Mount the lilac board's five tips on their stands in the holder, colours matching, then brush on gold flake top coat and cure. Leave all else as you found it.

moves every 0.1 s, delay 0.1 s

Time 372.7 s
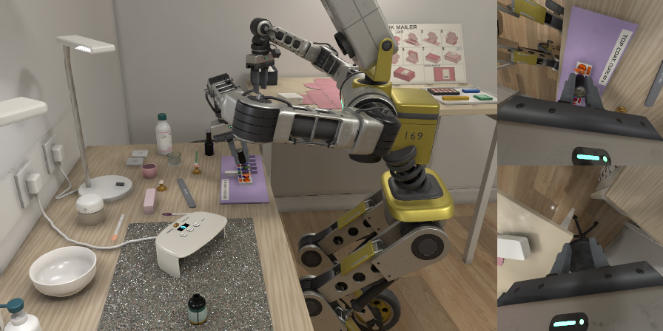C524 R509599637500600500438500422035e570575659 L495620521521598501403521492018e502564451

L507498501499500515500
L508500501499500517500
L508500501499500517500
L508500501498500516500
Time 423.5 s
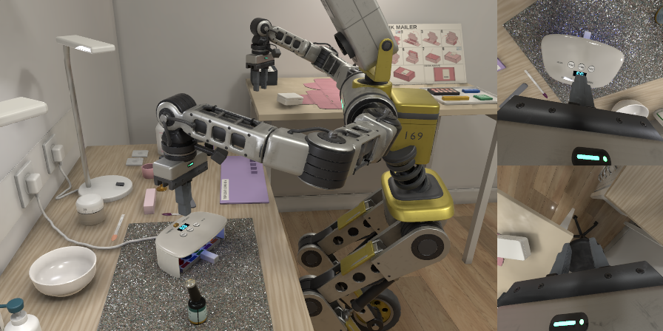C524 R509599637500600500438500422035e570575659 L465613441500600500447500415000e530571414

hold
hold
hold
hold
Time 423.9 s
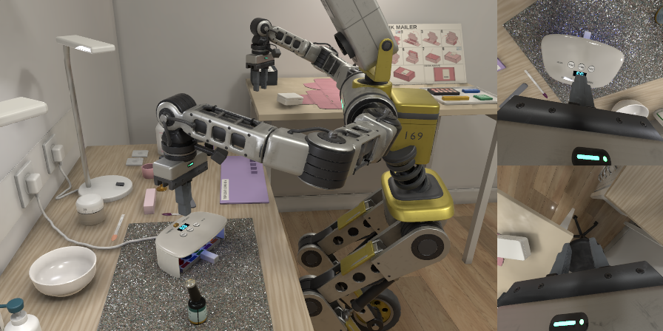C524 R509599637500600500438500422035e570575659 L465613441500600500447500415000e530571414

hold
hold
hold
hold
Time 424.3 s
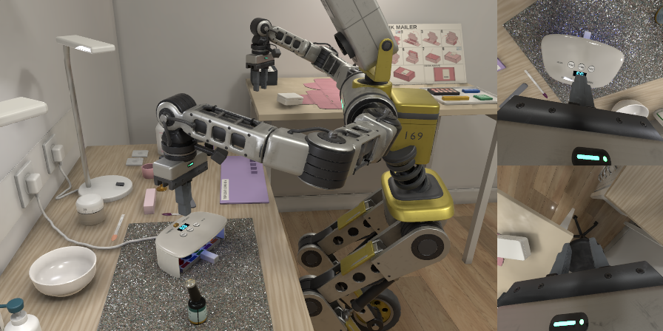C524 R509599637500600500438500422035e570575659 L465613441500600500447500415000e530571414

hold
hold
hold
hold
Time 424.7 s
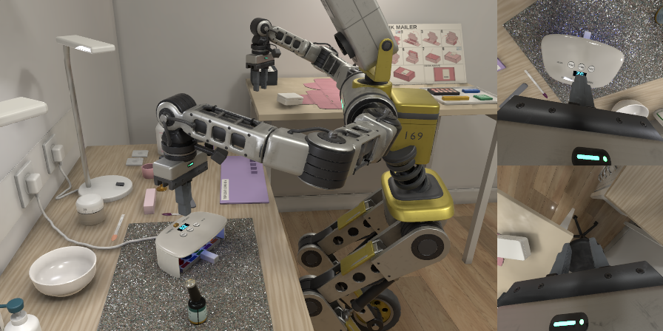C524 R509599637500600500438500422035e570575659 L465613441500600500447500415000e530571414

hold
hold
hold
hold
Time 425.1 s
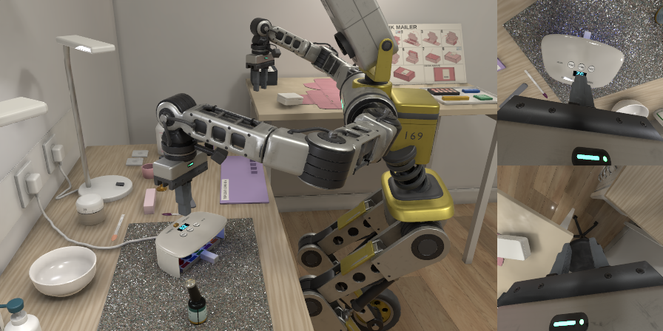C524 R509599637500600500438500422035e570575659 L465613441500600500447500415000e530571414

hold
hold
hold
hold
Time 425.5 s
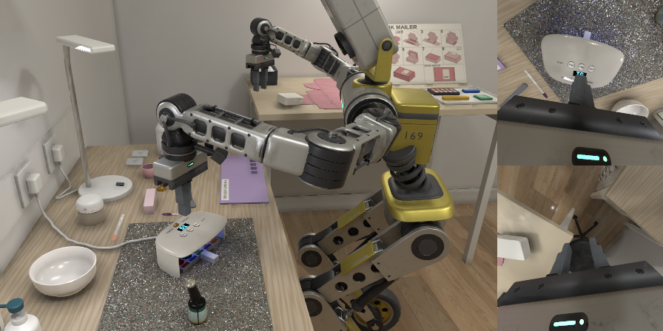C524 R509599637500600500438500422035e570575659 L465613441500600500447500415000e530571414

hold
hold
hold
hold
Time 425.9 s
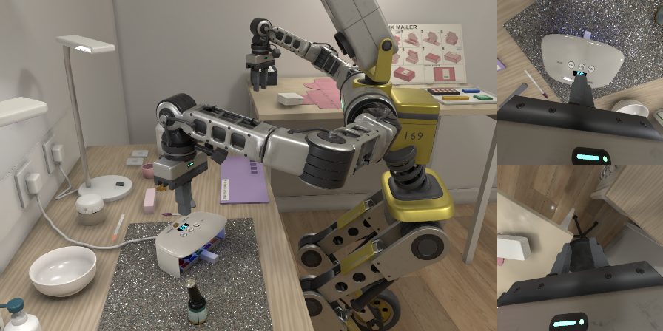C524 R509599637500600500438500422035e570575659 L465613441500600500447500415000e530571414

hold
hold
hold
hold
